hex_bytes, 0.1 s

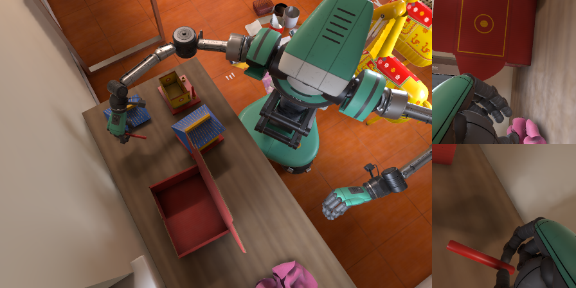R -363 1082 433, 10 100 -2, -33 1 -94, 0, tips 17 35 106, 20 56 108, 7 45 63, -10 41 57, -22 41 52. L 402 980 106, -33 71 -63, 95 23 -23, 21, tips 15 -29 124, 21 -65 126, 4 -65 125, -13 -65 122, -28 -67 109. Base. Camera 1135, 0 94 34, 100 0 0

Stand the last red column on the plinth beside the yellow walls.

89777F7C2800800800FFB8008008008008008008008008008008008007F88187EC800800800800800800C8D800800800800800800800800800800800800800800800800800800
